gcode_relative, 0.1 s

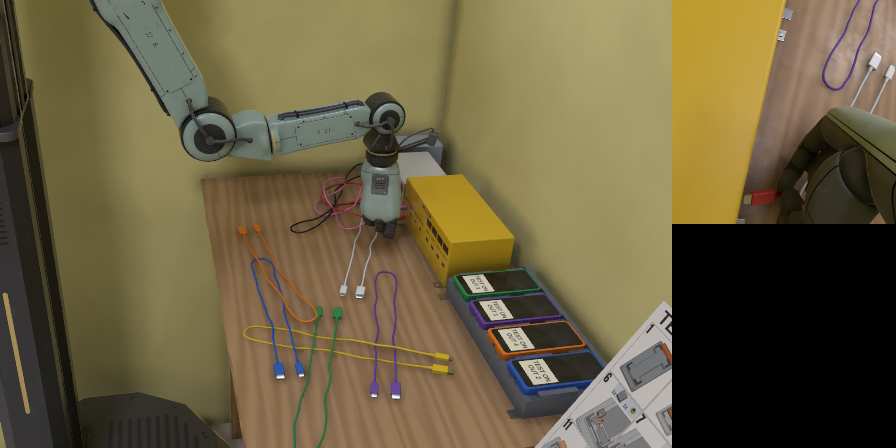R 629 37 27, 27 52 -81, -30 -75 -58, 0, tips 16 50 129, 25 62 131, 9 54 76, -13 52 67. Base. Camera 158 -1333 830, 22 84 -49, 97 -22 5

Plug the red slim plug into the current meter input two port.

G91 G1 X-0.3 Y0.2 Z1.8 A-0.8 B2.4 C-1.2 S0.1
M100 (thumb) -0.1 1.0 -1.0
M100 (index) -0.1 -1.0 -1.0
